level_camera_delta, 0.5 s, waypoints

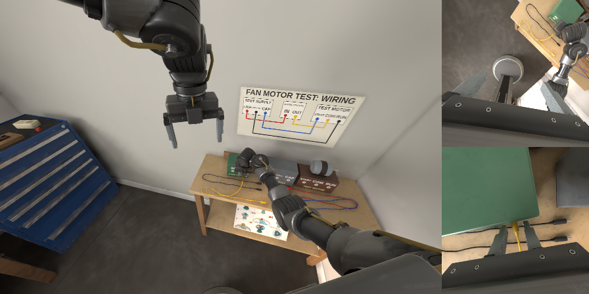R 136 713 577, 4 97 26, 99 0 -14, 32. L -64 246 318, 0 100 0, 98 0 22, 110. Camera 771, 0 65 76, 100 0 0

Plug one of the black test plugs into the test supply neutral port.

R496480482500524500500 L501500501
